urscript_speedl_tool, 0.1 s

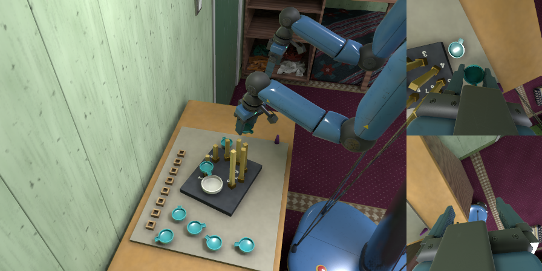R 262 782 1225, -16 98 8, 47 0 88, 94. L 123 832 917, -11 97 20, 81 -3 59, 43. Camera 935, -2 69 73, 100 3 0

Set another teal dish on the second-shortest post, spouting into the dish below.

speedl(in_tool([0.000, 0.000, 0.000, 0.00, 0.00, 0.00]), a=5) # right
rq_move(0) # right
speedl(in_tool([0.070, -0.167, -0.074, -0.28, 0.09, 0.64]), a=5) # left
rq_move(165) # left
